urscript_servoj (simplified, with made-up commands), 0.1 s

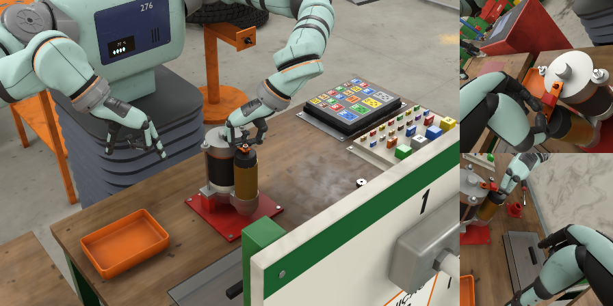R joints 57 74 -29 120 112 -88 42, 454 -214 259, 0 0 -100, 76 65 0, 60, tips 13 -11 103, 13 88 104, 5 37 63. L joints 90 35 -72 72 151 -89 -42, 488 -4 188, 0 1 -100, 48 87 0, 1, tips 15 -28 90, 16 -47 92, 5 -36 61. Torso joints 278. Base. Camera 1133 -520 795, -64 48 -60, 62 79 -3
right: servoj([0.9931, 1.2958, -0.4978, 2.0908, 1.9483, -1.5324, 0.7331])
right: rq_move(65)
right: set_thumb([0.013, -0.011, 0.103])
right: set_index([0.013, 0.088, 0.104])
right: set_middle([0.005, 0.037, 0.063])
left: servoj([1.5791, 0.6065, -1.2584, 1.2510, 2.6295, -1.5597, -0.7346])
left: rq_move(252)
left: set_thumb([0.015, -0.028, 0.090])
left: set_index([0.016, -0.047, 0.092])
left: set_middle([0.005, -0.036, 0.061])
set_torso([0.278])
set_base([0.000, 0.000, 0.0000])

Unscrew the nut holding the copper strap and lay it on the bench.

right: servoj([0.9956, 1.2949, -0.4993, 2.0921, 1.9477, -1.5338, 0.7362])
right: set_thumb([0.013, -0.010, 0.103])
right: set_index([0.013, 0.089, 0.104])
right: set_middle([0.005, 0.037, 0.062])
left: servoj([1.5723, 0.7019, -1.2858, 1.4178, 2.4516, -1.3004, -0.5286])
left: rq_move(255)
left: set_thumb([0.016, -0.034, 0.087])
left: set_index([0.017, -0.041, 0.089])
left: set_middle([0.005, -0.036, 0.058])
set_base([0.000, 0.000, 0.0001])
